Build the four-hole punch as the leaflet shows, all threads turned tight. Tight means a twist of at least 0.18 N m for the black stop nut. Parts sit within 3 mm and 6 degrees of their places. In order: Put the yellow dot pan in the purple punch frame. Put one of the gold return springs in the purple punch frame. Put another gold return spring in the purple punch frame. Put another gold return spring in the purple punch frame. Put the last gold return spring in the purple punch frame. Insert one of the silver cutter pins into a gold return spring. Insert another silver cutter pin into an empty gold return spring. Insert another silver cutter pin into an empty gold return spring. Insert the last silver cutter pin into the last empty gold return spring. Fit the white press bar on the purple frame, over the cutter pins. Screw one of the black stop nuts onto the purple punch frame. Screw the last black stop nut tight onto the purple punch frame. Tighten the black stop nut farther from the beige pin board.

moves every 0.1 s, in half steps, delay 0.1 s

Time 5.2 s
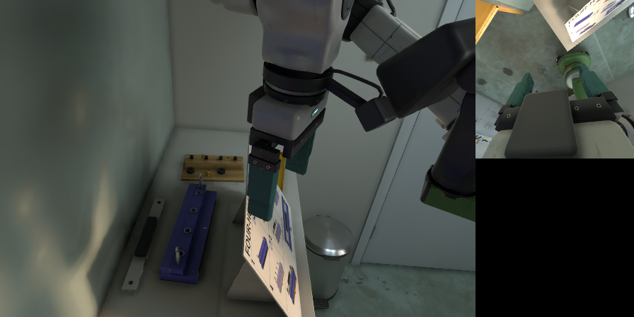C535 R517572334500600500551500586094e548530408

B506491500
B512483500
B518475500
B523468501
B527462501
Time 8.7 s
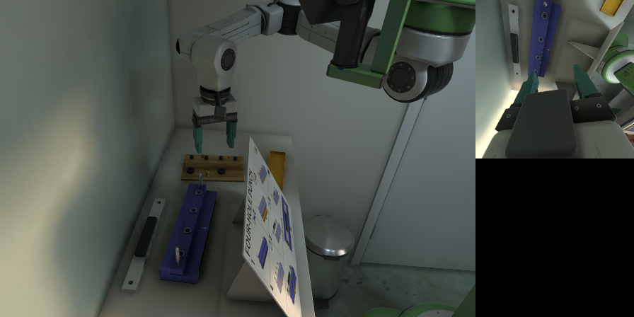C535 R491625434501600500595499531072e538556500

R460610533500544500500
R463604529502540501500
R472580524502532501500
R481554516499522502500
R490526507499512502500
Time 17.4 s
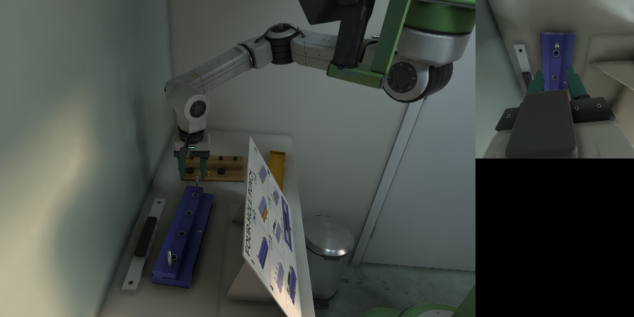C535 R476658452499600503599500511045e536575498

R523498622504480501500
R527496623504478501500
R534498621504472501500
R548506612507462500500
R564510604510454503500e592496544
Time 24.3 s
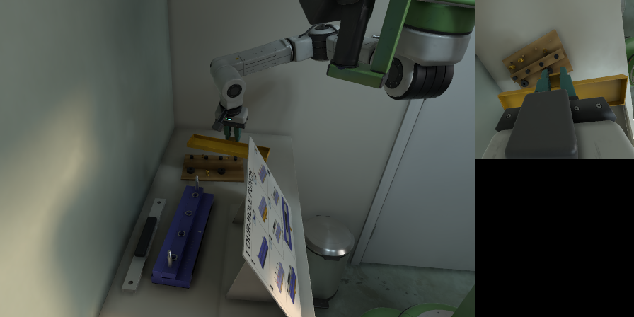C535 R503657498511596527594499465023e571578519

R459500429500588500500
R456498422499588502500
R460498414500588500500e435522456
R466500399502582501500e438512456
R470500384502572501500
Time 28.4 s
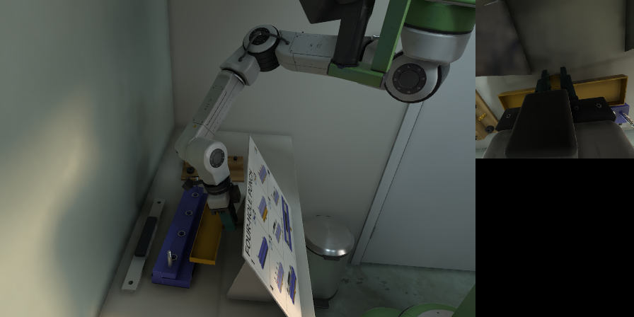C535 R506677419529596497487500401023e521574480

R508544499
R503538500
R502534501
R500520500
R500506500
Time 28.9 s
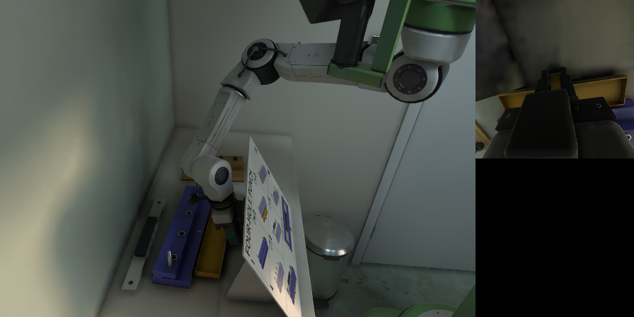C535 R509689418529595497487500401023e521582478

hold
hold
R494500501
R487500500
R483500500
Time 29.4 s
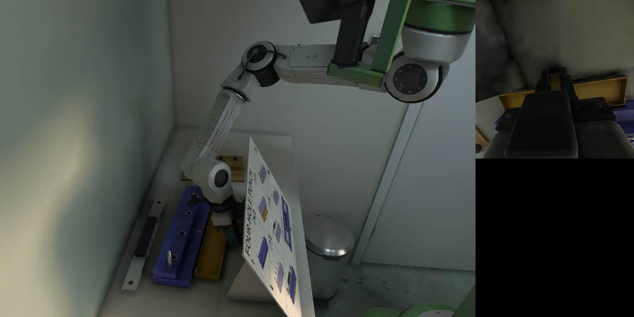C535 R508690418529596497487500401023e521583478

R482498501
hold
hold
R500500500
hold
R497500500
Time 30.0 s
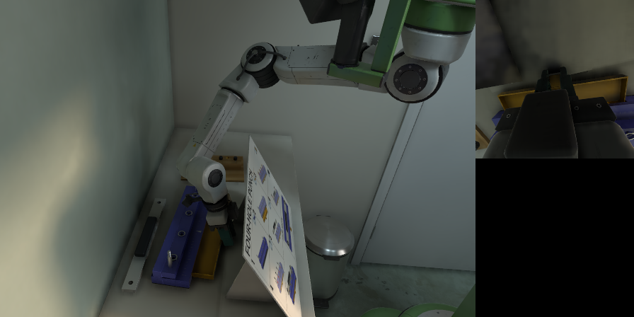C535 R505690419529596497487500401023e521584477

R478498503
R456498505
R445498506
R447500507
R458500506
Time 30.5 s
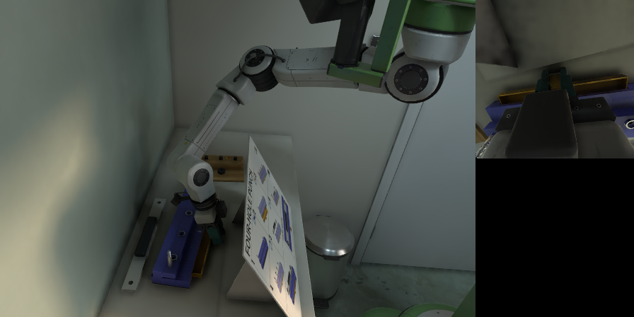C535 R496690420530595496487500401023e520585475

R472500504
R484498501
hold
hold
R499498502500500500513
hold
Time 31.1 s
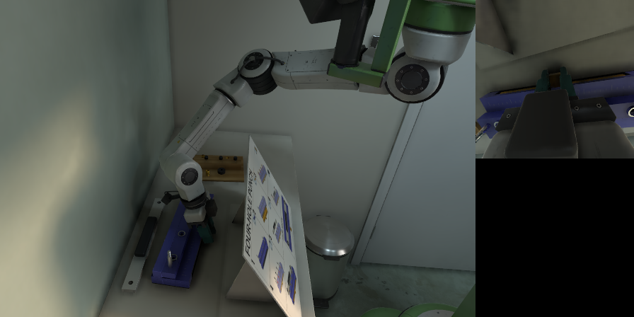C535 R491690420530595496487500401023e519586472

hold
R500500500
R500500500
hold
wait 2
R500470500
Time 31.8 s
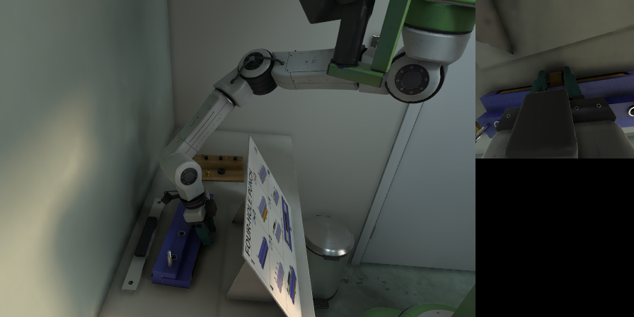C535 R491690420530595496487500401036e519586472

R502438501
R500414507500502503500
R499410514500506503500
R496410532500514503500
R496420552502522504491
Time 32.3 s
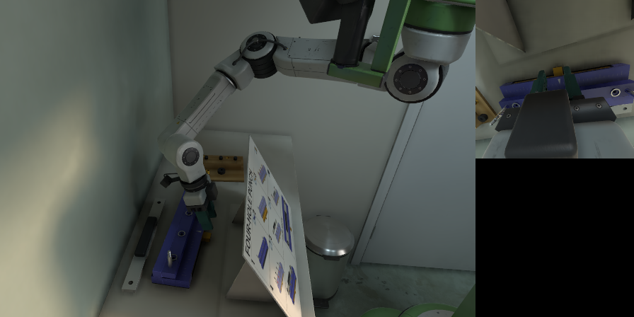C535 R490674422528596496485500401036e520575478

R493440582503534510500
R490460606503544512500
R490480620504548511500
R487494623506550512500
R487500623509550512500
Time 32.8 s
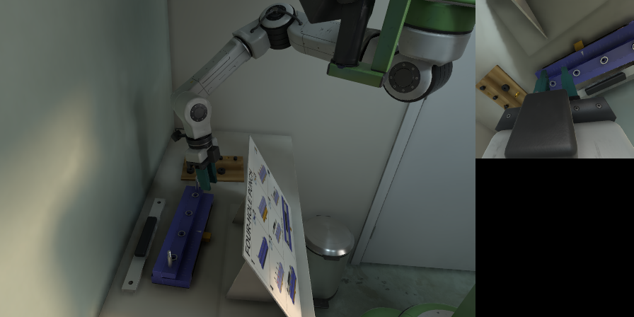C535 R488660445518598491454500411027e533561496

R487502626509550512500
R487506626510550510500
R490516623513548510500
R489534607511542508500
R492552590508536506500e522540517
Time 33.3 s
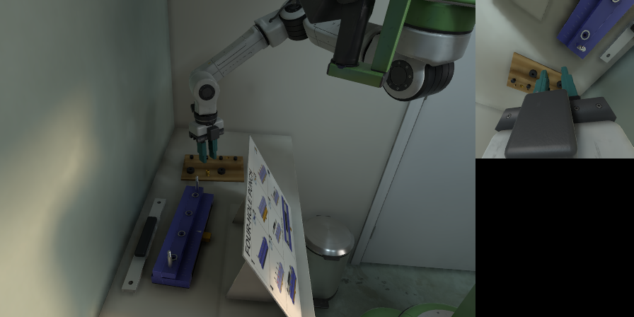C535 R485663481503600496417500445027e548560508

R496570562506526505500
R498576539506516502500e500568500
R498568519
R500554507502502501500
R500530500e500528497
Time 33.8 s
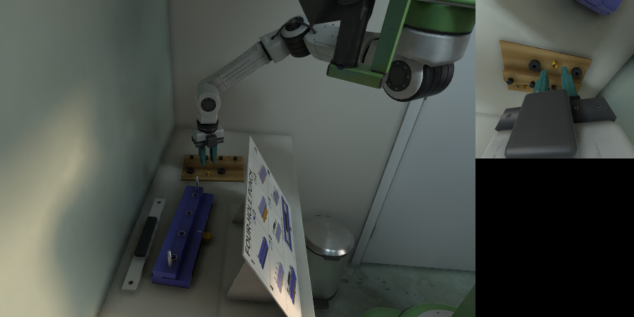C535 R484679493501600500408500460027e549573509

hold
hold
hold
hold
hold
R500506497
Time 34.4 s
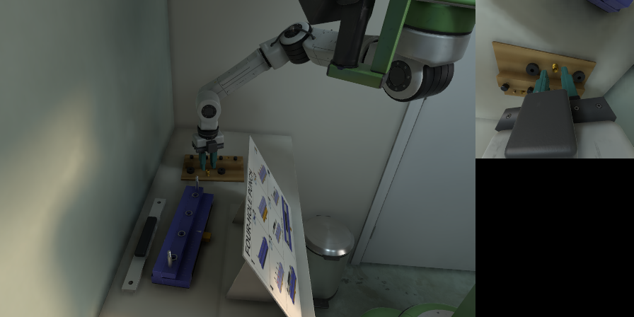C535 R484683494500600500408500460027e550577509

R500514497
R500520497
R501520498
R501518498
R500514500
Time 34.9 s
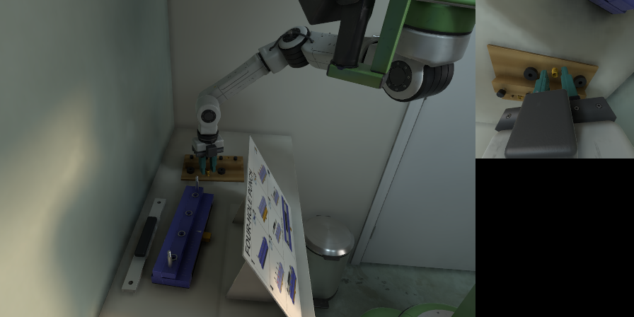C535 R484687493500600500408500460027e549579508

R500508500
hold
hold
R500500500500500500473
hold
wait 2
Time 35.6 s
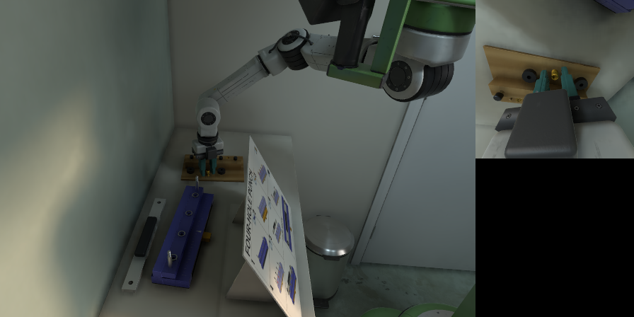C535 R484689493500600500408500460027e548581507

hold
hold
hold
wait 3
R501468498
R499438494500502500500
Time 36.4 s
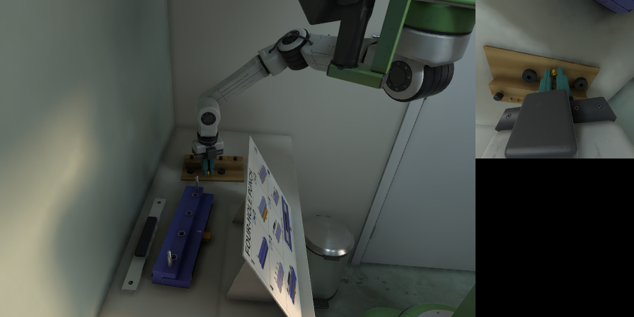C535 R484689493500600500408500460013e548581507

R496418482
R495416461498504499500
R491418433500508500500
R486430409500510500500
R481442393500510500500
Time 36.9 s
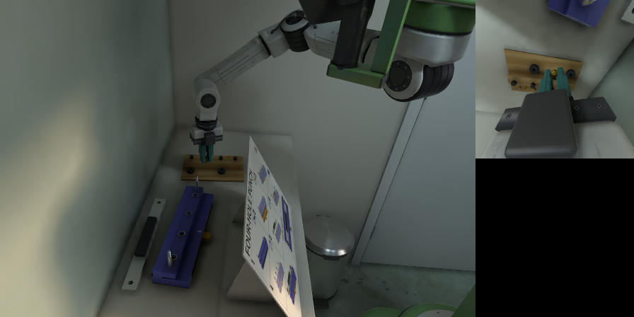C535 R482669485499600500407499463013e548566508

R482454388498512499500
R483474390498512499500
R485498401500510500500
R489536434500506500500
R496566469
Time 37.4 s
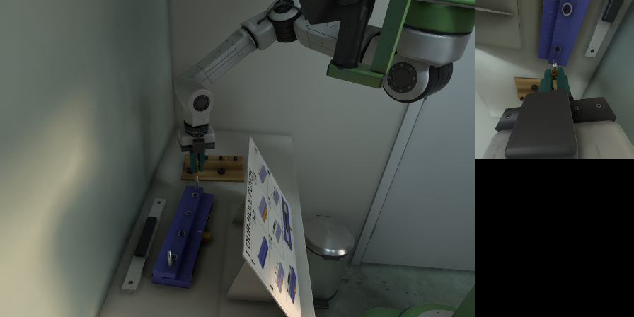C535 R478660457500600500404500473013e535559498

R499572492
R500556497
R500530500
hold
hold
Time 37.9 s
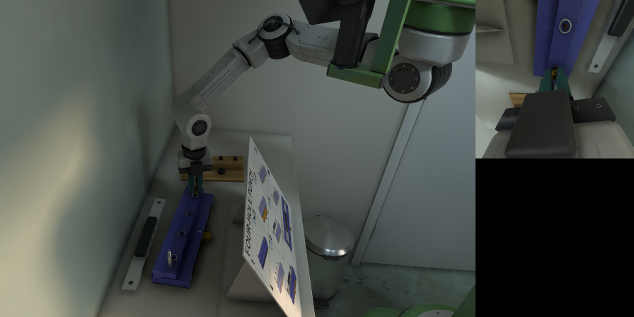C535 R477675453500600500403500474013e531569494

hold
R502504501
R503510500
R501516498
R500516500
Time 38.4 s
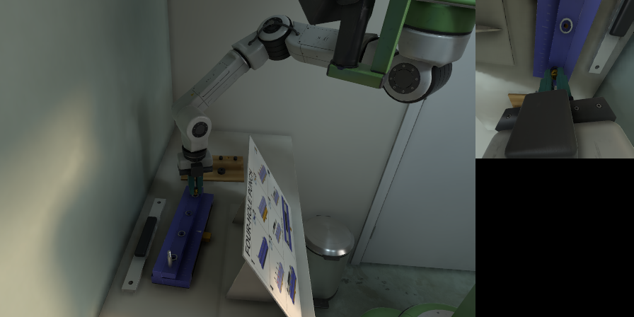C535 R477677453500600500403500474013e531570493

R500510500
hold
hold
R500500500500500500510
hold
hold
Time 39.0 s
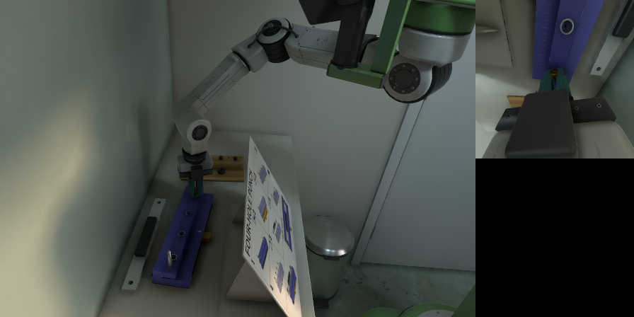C535 R477678453500600500404500474013e531571493

hold
hold
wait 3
R500472500
R500444500
R499422504500502500500
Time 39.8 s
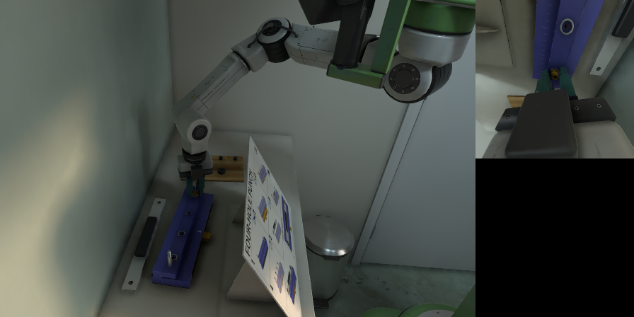C535 R477676453500600500403500474023e531570493

R499420512500504500500
R495438544500514500500
R489468577500522500505
R486494602500528500500
R482510610498532499500
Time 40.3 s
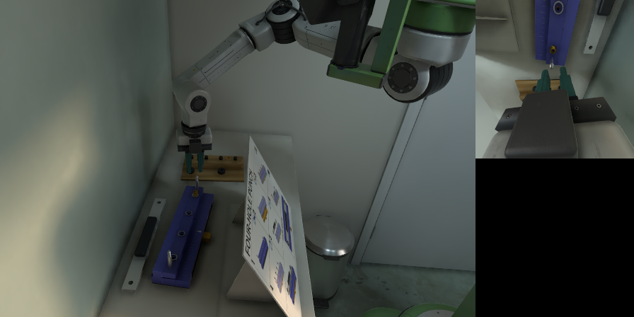C535 R476660462500600500401500483023e536559499

R483518612500534500500
R483520612500534500500
R484518614500532500500
R484518614500532500500
R484518608502532501500
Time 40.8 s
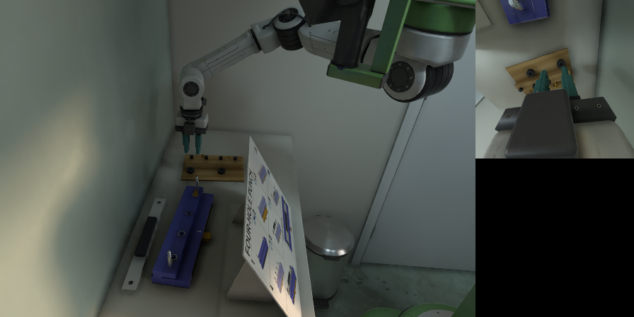C535 R471664491500600499401500513028e543566505

R484516601503530500500
R488512579502522501500
R493508552500514500500
R496504525500508500500
hold
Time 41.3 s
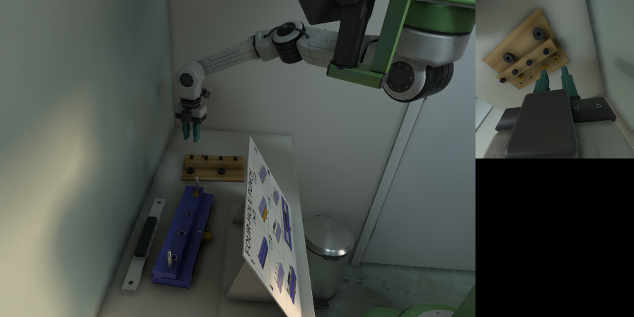C535 R468668515500600499406500535028e543576504

R500498500502500501500
hold
hold
R498518499500496500500
R500538497500490500500
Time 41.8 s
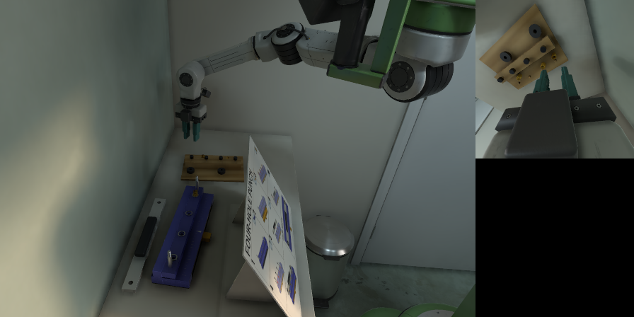C535 R468668516500600500407500537028e543576504

R499554494500486500500
R500558497500486500500
R501550498500488500500
R500536497500490500500
R498516499
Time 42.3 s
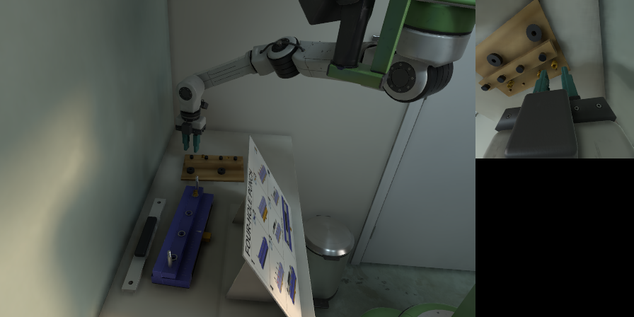C535 R468681515500600499404500527028e540586500

hold
R502498501502500501500
hold
hold
R500512500
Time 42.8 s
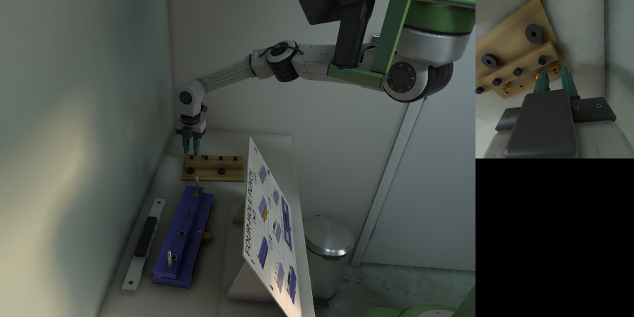C535 R468683515500600500403500524028e540587499

R500524500
R501528498
R501522498
R500512500
hold
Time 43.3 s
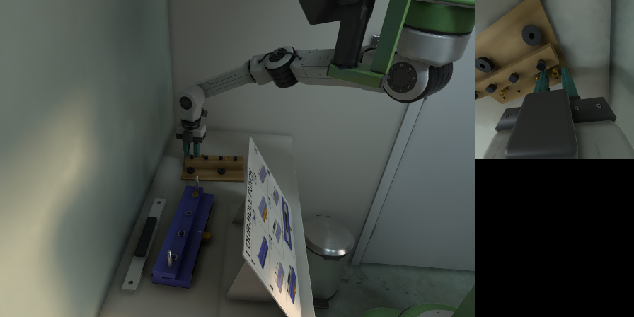C535 R468688515500600500403500524028e539592497

hold
R500498500500500500473
hold
hold
hold
hold
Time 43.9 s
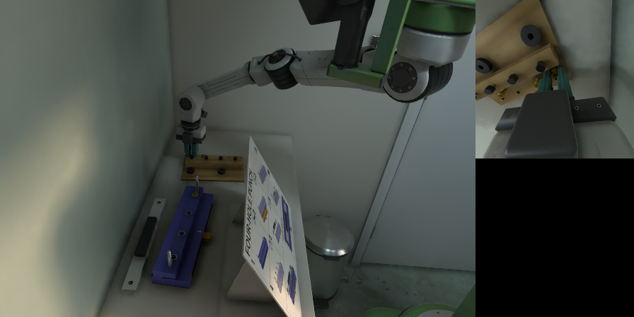C535 R467688515500600500403500524014e539592497

hold
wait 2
R500470500
R501438498
R502414491
R504410478
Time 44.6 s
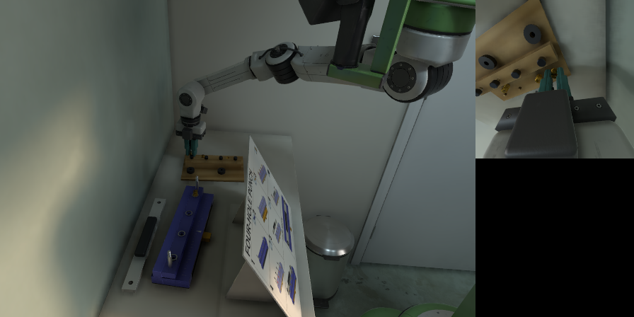C535 R467682515500600500403500524013e540587500

R504414458
R505424436
R507444408
R510464390498502499500
R512484378
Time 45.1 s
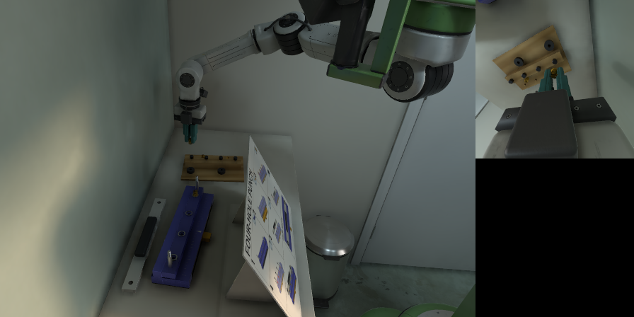C535 R469661498500600500403500524013e543565505

R511494376
R511498373
R511498376
R511498376500502500500
R511500376
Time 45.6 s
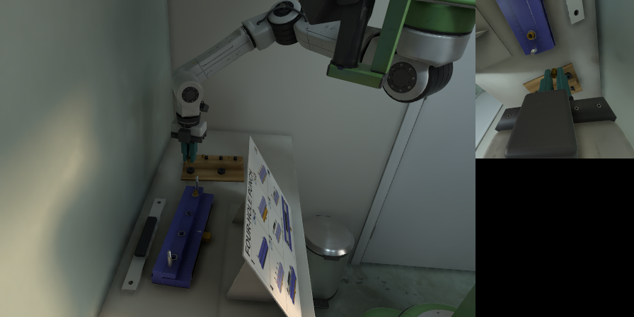C535 R472660468500600500403500525013e536560499

R510504377
R510512384
R510536407
R507560438
R504564468
